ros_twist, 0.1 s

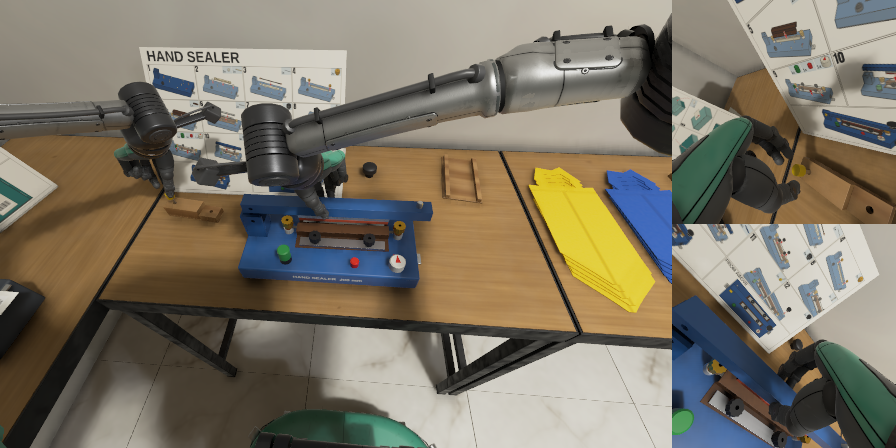R 479 56 126, -2 -26 -96, 100 2 -2, 20, tips 15 29 124, 23 64 125, 6 64 125, -11 43 56, -22 41 50. L 547 398 82, -16 13 -98, -64 -77 0, 27, tips 15 -26 125, 24 -68 125, 6 -68 125, -10 -40 66, -21 -39 60. Base. Head 4 43. Camera 152 6 493, 61 6 -79, 8 -100 -1

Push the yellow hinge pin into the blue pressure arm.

right_twist: {linear: {x: 0.000, y: 0.000, z: 0.000}, angular: {x: 0.01, y: 0.10, z: 0.09}}
right_gripper: {position: 0.006}
right_thumb: {thumb_x: 0.000, thumb_y: 0.000, thumb_z: 0.000}
right_index: {index_x: 0.000, index_y: 0.000, index_z: 0.000}
right_middle: {middle_x: 0.000, middle_y: 0.000, middle_z: 0.000}
right_ring: {ring_x: 0.000, ring_y: 0.000, ring_z: 0.000}
right_little: {little_x: 0.000, little_y: 0.000, little_z: 0.000}
left_twist: {linear: {x: 0.000, y: 0.000, z: 0.000}, angular: {x: 0.00, y: 0.00, z: 0.00}}
left_gripper: {position: 0.027}
left_thumb: {thumb_x: 0.000, thumb_y: 0.000, thumb_z: 0.000}
left_index: {index_x: 0.000, index_y: 0.000, index_z: 0.000}
left_middle: {middle_x: 0.000, middle_y: 0.000, middle_z: 0.000}
left_ring: {ring_x: 0.000, ring_y: 0.000, ring_z: 0.000}
left_little: {little_x: 0.000, little_y: 0.000, little_z: 0.000}
cmd_vel: {linear: {x: 0.000, y: 0.000}, angular: {z: 0.00}}
head: {pan: 0.00, tilt: 0.00}
